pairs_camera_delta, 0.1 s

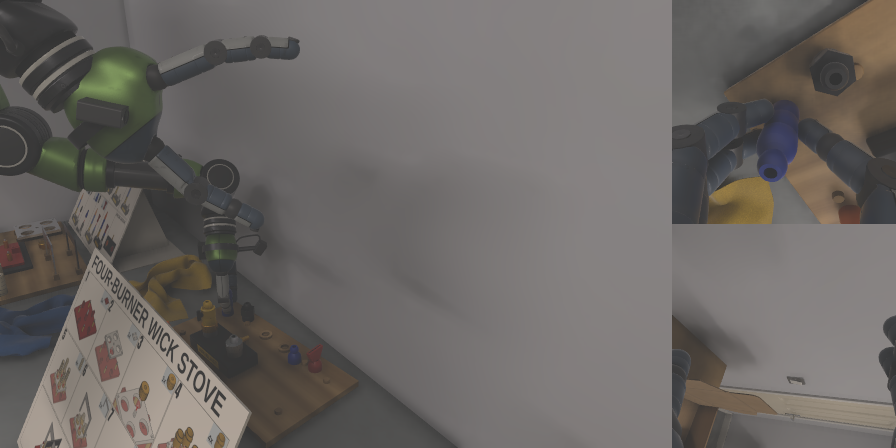R -62 -74 426, 97 18 18, 23 -91 -34, 126, tips 0 -75 146, 12 74 147, -12 74 147. L -217 151 1008, -1 88 47, 13 47 -87, 17, tips 0 18 146, 12 -15 148, -12 -17 148. Base. Camera 562, 0 -93 -37

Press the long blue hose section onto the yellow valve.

R: rotation rx=+0.0 ry=+0.0 rz=+0.1 thumb thumb_x=+0 thumb_y=+0 thumb_z=+0 index index_x=+0 index_y=+0 index_z=+0 middle middle_x=+0 middle_y=+0 middle_z=+0 | L: position x=+0 y=+0 z=+0 grip=-17 thumb thumb_x=+0 thumb_y=-24 thumb_z=-13 index index_x=+0 index_y=+17 index_z=-9 middle middle_x=+0 middle_y=+19 middle_z=-9 | base forward=+0 left=+0 turn_left=+0.0
